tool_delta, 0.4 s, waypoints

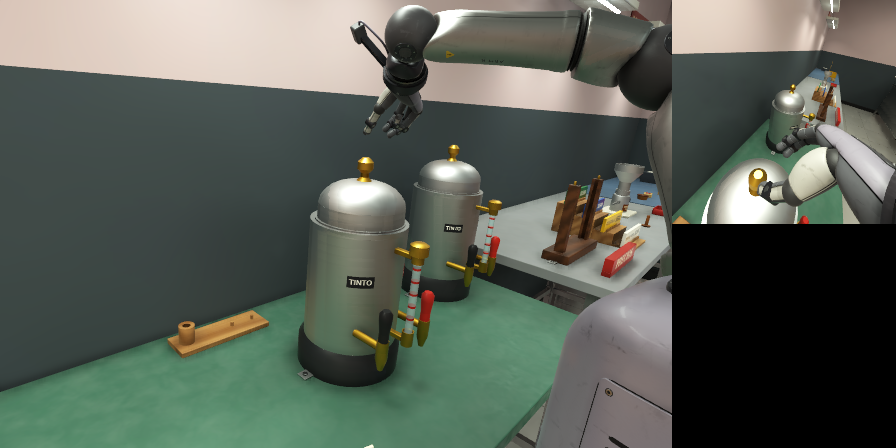R 81 51 763, -43 80 42, 72 2 70, 44, tips 12 11 105, 20 67 105, 5 68 105, -8 34 55. Base. Camera 525, 2 29 96, 100 -7 0

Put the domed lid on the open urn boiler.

R464492463500500500501t500499500i500500500m500500500r500500500 B500500500
